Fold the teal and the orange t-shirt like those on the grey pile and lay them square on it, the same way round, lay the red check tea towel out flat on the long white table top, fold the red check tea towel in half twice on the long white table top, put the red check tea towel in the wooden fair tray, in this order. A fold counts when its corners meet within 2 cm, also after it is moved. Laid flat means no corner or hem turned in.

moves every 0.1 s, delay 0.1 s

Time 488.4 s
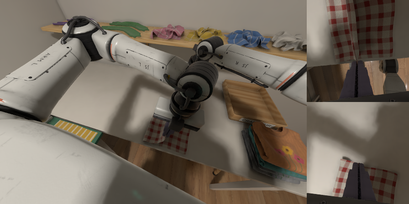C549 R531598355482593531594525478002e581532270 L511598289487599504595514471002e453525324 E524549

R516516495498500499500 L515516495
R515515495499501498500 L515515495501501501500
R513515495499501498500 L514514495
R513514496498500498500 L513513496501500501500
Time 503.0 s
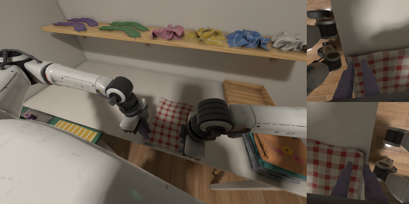C549 R528613282498600507470506405027e601534258 L491615297526596491530501596016e399540314 E524549

R498499501499500501500 L507494519
R498500501499500501497 L508495520501500501496
R497500502499500501500 L509495522501500501500
R496500502499500501497 L510495523501500501500
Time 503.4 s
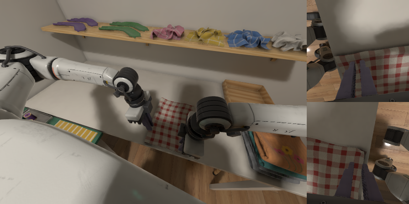C549 R527613283497600506470505405019e600535258 L494612305525597492530501596011e402539316 E524549

R495500501 L511497525501500501500
R495500501499500500497 L512498526501500502497e516495508
R493500503e493497505 L515499530502499502500e522496509
R490501504499500500497 L518501533503499503500e525497510
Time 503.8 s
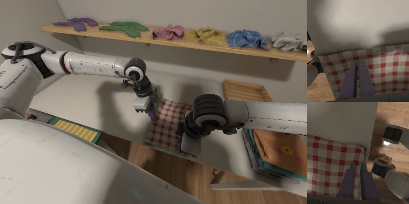C549 R525613283497600504470503405013e599535259 L499610317522597493530500596006e408537319 E524549

R485502505 L521503537504500503500e528498510
R482503506499500500500 L523503541505500503500
R479503506 L525503543505499503500
R477503506499500500497 L527504542505499504494
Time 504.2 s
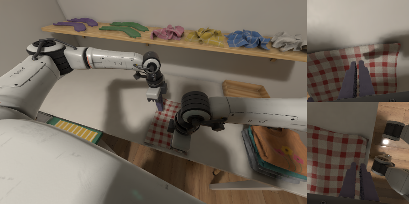C549 R518614286497600503470502405010e593535263 L509612333518598498529497596006e421537323 E524549

R477504507 L525505538505500504500
R479505507499500501495 L523506534505500503500
R482505505 L518506527505499503500
R486504504500499500500 L513506518504499503500
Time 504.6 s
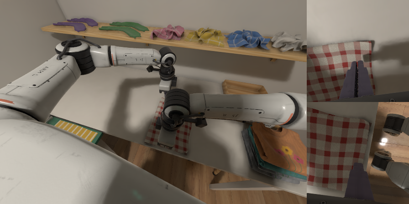C549 R508616288497600501470500404000e583537269 L519614349512599504529493596000e438538325 E524549

R491505503 L508506510503500502500
R494505502500500500500 L504506504
R496506501 L502507501502500500500
R497506501 L502507500
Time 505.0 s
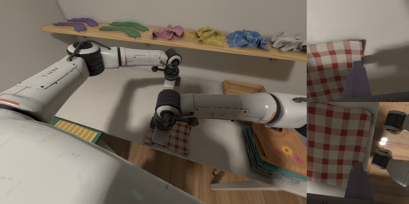C549 R504618290497600501471500404000e579539271 L522617353509599507529490595000e445539325 E524549

R498506501 L501508499
R499506501 L501508500
R499506500 L501508500
R499506500 L500507499
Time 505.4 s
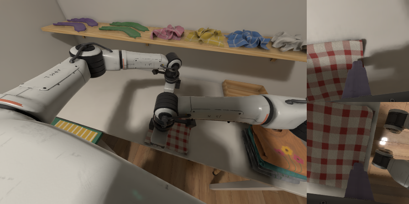C549 R504621290497600501471500404000e578540271 L523620353509599508529490595000e446540325 E524549

R499506500 L500506499
R499505500 L500506500
R500504500 L500505500
R500504500 L500504500
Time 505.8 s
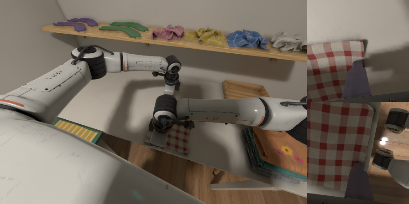C549 R503623290497600501471500404000e577542271 L523623353509599508529489595000e447542325 E524549

R498502501 L498503500
R496501501 L496501501
R495501502 L495501502
R495501502 L494501502
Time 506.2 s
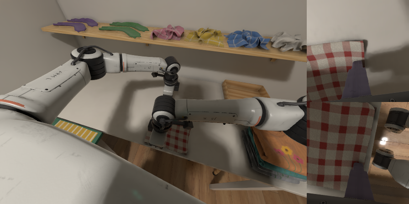C549 R502624290497600501471500404000e576542271 L522623353509599508529489595000e446542325 E524549

R495501501 L495501501
R495501501 L495501501
L497501501
hold
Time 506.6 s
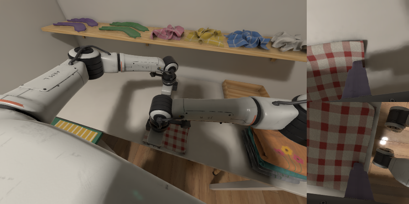C549 R500624291497600501471500404000e574542272 L520623353509599508529489595000e444542325 E524549

hold
R500501501 L500501502
R500501503 L501501504
R501501505 L501501504
R501501505 L501500504
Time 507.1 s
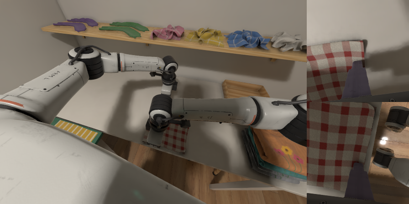C549 R500624291497600501471500404000e574542272 L520623354509599508529490595000e444542325 E524549

R501499503 L501498503
R501496501 L501496501
R502493500500500501500 L500493500500500499500
R503490498501500502500 L499491500
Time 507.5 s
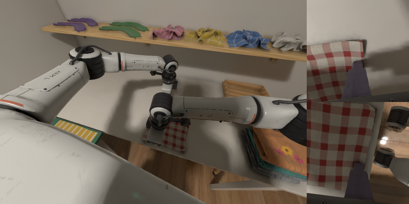C549 R501623292497600501471500404000e574542272 L520623355509599508529490595000e445542325 E524549

R506488498501500503500 L499490500499500498500
R509487499501500504500 L499489500499500498500
R512488499501500505500 L498489500499500498500
R515489498501500505500 L497490499499500498500
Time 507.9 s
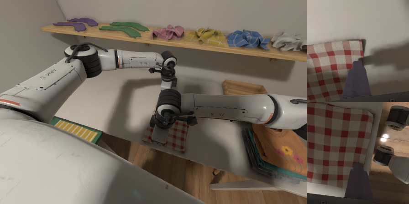C549 R503618292492600502471500404000e580540270 L520618355512599507528490595000e442540325 E524549

R520492499501500505500 L496493499499500498500
R525495502502500506500 L495495498499500498500
R534497506502500508500 L493496495499500498500
R541498510502500509500 L492497492499500498500
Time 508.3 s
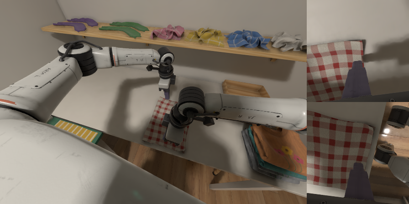C549 R512614292484599505471500404000e593539263 L518615355515599506528490595000e438539325 E524549

R544499514502500509500 L492498490498500498500
R543499517503500508500 L493499488498500498500
R536500520502500507500 L495500486498500499500e490498499
R528501522502500505500 L497501484e496496500
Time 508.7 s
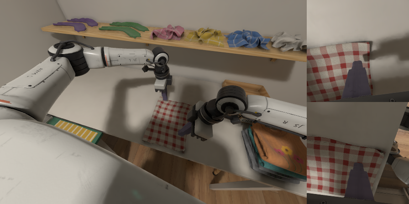C549 R530613298471595509471500404000e610542247 L515614350518598504528491596000e432539325 E524549

R521503524501500504500 L499502482498501501500
R518505526501500503500 L500504480498501502500
R514506528501500502500 L501505480498500502500
R511506527501500502500 L502506480498500502500
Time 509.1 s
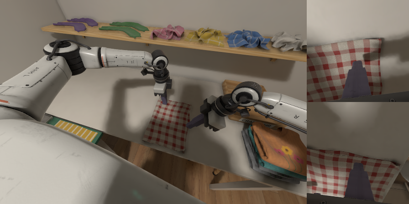C549 R541615308464593510471499404000e613545243 L514615343517599502528494596000e430538325 E524549

R508505524501500502500 L502505481498500502500
R505505520 L502504484
R503503512501501501500 L501502491
R500501504 L500501497
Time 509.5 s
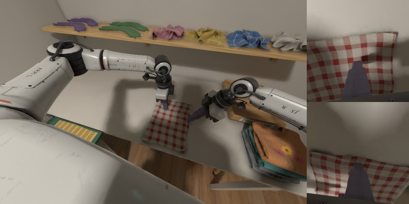C549 R544617319461592511471499404000e609547247 L515617335515599499528496596000e432539325 E524549

hold
hold
R500503500 L500502503500500501500
R499505500 L501504505
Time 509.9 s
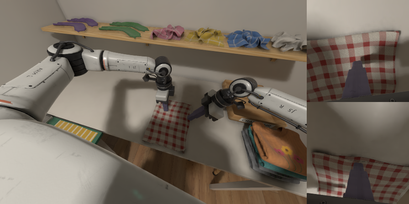C549 R545617320461591512471500404000e609548247 L515617334515599499528496596000e432539325 E524549

R499507501 L503506506500501502500
R499508501 L503506507501501502500
R499508500 L502507506501500502500
R499507500 L501507504
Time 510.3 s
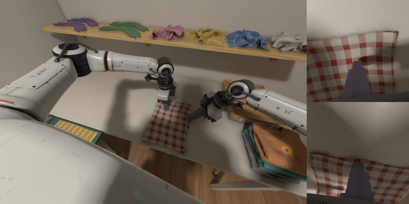C549 R544620320461591512471500404000e609549248 L516619336512599500529497596000e435540325 E524549

R499506500 L501507503
R500506500 L501507502
R500504500 L501506501
R500503500 L500504501
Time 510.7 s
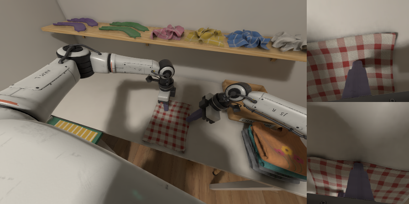C549 R544623320461591512471500404000e608550248 L516622338511599500529497596000e436541325 E524549

hold
L499501501
L498501501
L497501501
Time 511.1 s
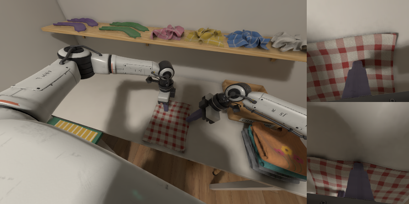C549 R544623320461591512471500404000e608551248 L516623338511599500529497596000e437542325 E524549

L497501502
L496501502
L496501502
L497501502
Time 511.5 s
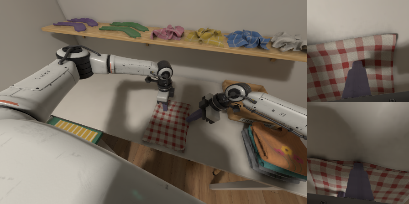C549 R544623320461591512471500404000e608551248 L515623339511599500529497596000e435542325 E524549

hold
hold
hold
R501500500 L499498501
R501496500 L499494501
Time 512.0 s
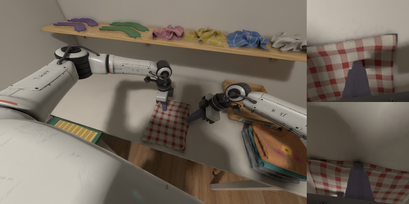C549 R544623320461591512471500404000e608551248 L514623339511599500529497596000e435542325 E524549

R501492500e501491502 L500491500
R501489500e502489501 L500490500
R501488500e501493501 L500490500
R500489499500500499510e501495500 L499490500500500500510
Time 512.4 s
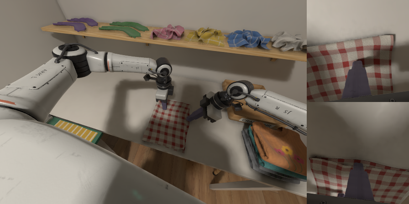C549 R544620320461591512471500404000e609547248 L514620339511599500529497596000e434540325 E524549

R499490496499500497507 L496491496499500499507
R497491491499500495510 L493491491498500497509
R492492480498500493500 L486491482498500496500
R489492470498500491505 L479491472497500495500
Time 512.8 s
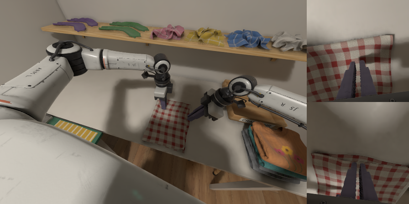C549 R544615318465593511471500404010e609544248 L512616337513599499529497596010e430538325 E524549

R486493463498500491500 L475491464497500495500
R484495461498500491510 L473493460497501496507
R485497465498500492500 L475496461496501496500e464498487
R485499470498500492504 L479499465496500496505e471497488
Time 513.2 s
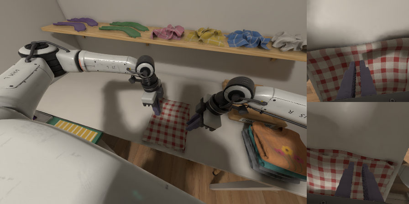C549 R538612303478597509470502405019e610539248 L502612323520598496529498596016e414538321 E524549

R486501474498500493500 L482502469e477500489
R487503477498500494503 L484503471498500499504
R488503481499500495500 L486503473498501498500
R487507482499500495503 L487506474498501499503
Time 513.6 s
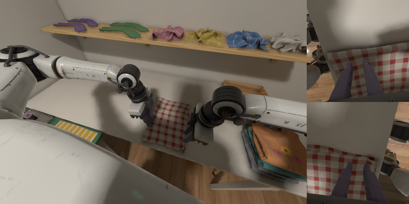C549 R532614291488599507470503405026e606537252 L494614309525597492529500596025e403539316 E524549

R488506485499500495500 L489505478499500499500
R490506487499500496500 L491505480499500499500
R491506490500500497500 L493505482
R493505492500500497500 L494505485499500499500
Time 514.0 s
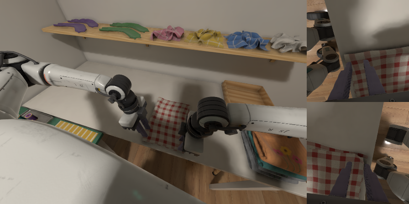C549 R527616284496600506471504405029e601537258 L489616299527596491530501596028e397541312 E524549

R496503495 L496504492
hold
hold
hold
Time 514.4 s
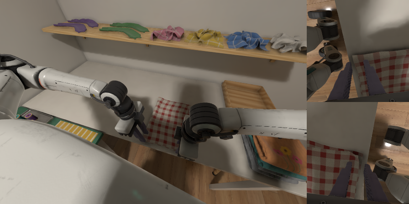C549 R525618282498600506471505405029e598537260 L487617295528596490530502596028e395542310 E524549

R499504501
R498509501
R498511501
R499512501
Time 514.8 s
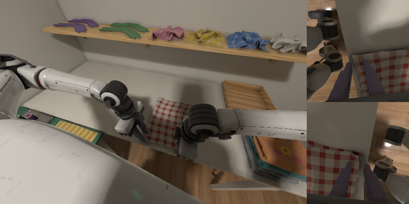C549 R525620282498600506471505405029e597538260 L487617295527596490530502595028e395542310 E524549

R499511500501500500500
R499510500
R500508500
R500506500
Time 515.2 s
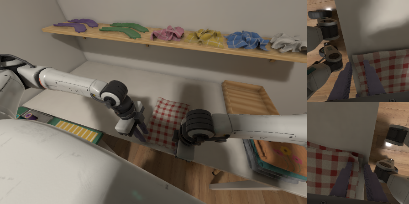C549 R524624283498600507471506405029e597541260 L487617295527596490530502595028e395542311 E524549

hold
R500503500500500500497 L500500500
R501503501
R501503502
R501503503501500500500
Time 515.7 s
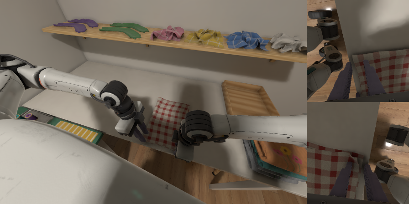C549 R524625283498600506471506405030e597542261 L487617295527596490530502595028e395542311 E524549

R502503504
R502504504501500500490
R502504505501500500486
R501504503
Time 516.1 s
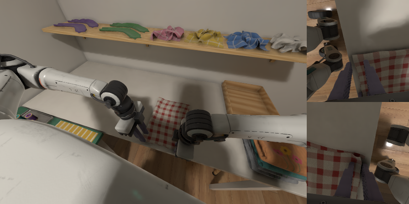C549 R524625284498600507471506405017e597542261 L487617295528596490530502595028e395542311 E524549

R502504504
hold
R502504502500500500496
hold
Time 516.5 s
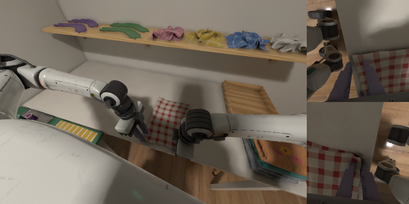C549 R525625284498600507471507405016e597542261 L487617295528596490530502595028e395542311 E524549

hold
R502504502500501500492
R502504503
R502504503
hold
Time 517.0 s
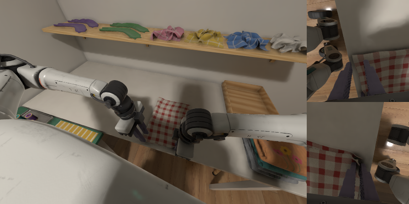C549 R525625285498600507470507405010e597542261 L487617295528596490530502595028e395542311 E524549

R502504502
hold
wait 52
R502503501500500499495
R502503501500500499495
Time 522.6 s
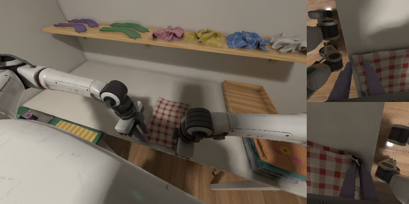C549 R525625285498600507470507405010e597542261 L487617295528596490530502595028e395542311 E524549

R501503501500500500495
R501502501
hold
R502503499
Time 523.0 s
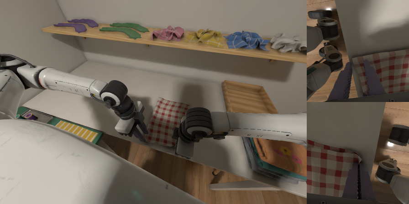C549 R525625286499600508471507405003e596541261 L487617295528596490530502595028e395542311 E524549

R501500499
hold
R501499500
hold
hold
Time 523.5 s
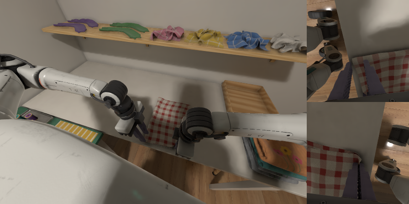C549 R525625285499600507470507405003e597541260 L487617295527596490530502595028e395542310 E524549

hold
R500500500501500502500 L501501499501500502500
R500499501501500505500 L501501499503500504500
R500499501502500508500 L501502498503500505500
R500499501502500509500 L501504497504500506500
